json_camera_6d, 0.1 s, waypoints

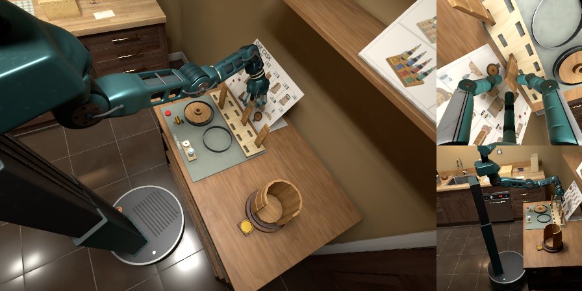R 160 -204 988, -6 46 88, -82 -52 22, 32, tips 0 -24 153, 21 12 153, -21 12 153. Base. Camera 925, 12 -49 -86
{"arm": {"position": [0.160, -0.204, 0.988], "rotation": [-0.563, 0.717, -0.412, -0.825, -0.522, 0.217], "gripper": 0.032, "thumb": [0.000, -0.024, 0.153], "index": [0.021, 0.012, 0.153], "middle": [-0.021, 0.012, 0.153]}, "base": [0.000, 0.000, 0.000]}

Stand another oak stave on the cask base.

{"arm": {"position": [0.160, -0.202, 0.991], "rotation": [-0.569, 0.709, -0.417, -0.819, -0.531, 0.216], "gripper": 0.032, "thumb": [0.000, -0.023, 0.153], "index": [0.021, 0.012, 0.153], "middle": [-0.021, 0.012, 0.153]}, "base": [0.000, 0.000, 0.001]}
